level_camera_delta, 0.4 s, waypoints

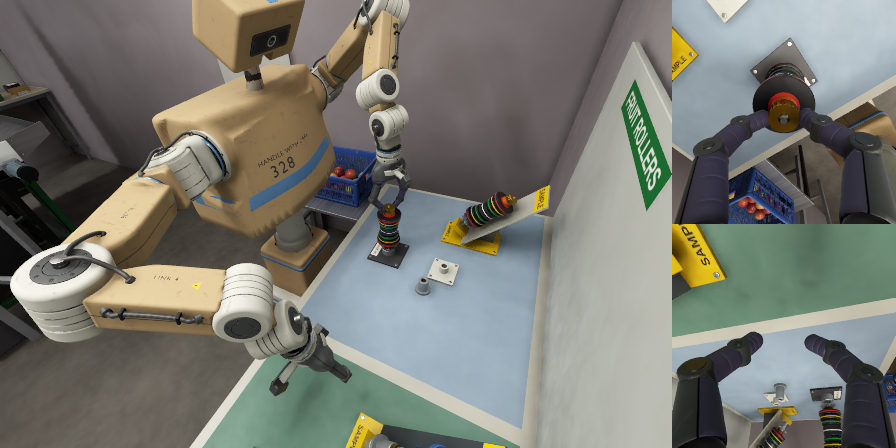R -73 599 287, 24 94 24, -71 0 71, 39, tips 0 -28 146, 0 27 146. L 87 519 666, 0 100 0, -90 0 -44, 23, tips 0 20 145, 0 -20 146. Base. Camera 704, -7 65 76, 99 11 0

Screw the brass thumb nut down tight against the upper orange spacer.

R500500500500500500499t500500500i500500500 L500499500500600500485t500480492i500529487
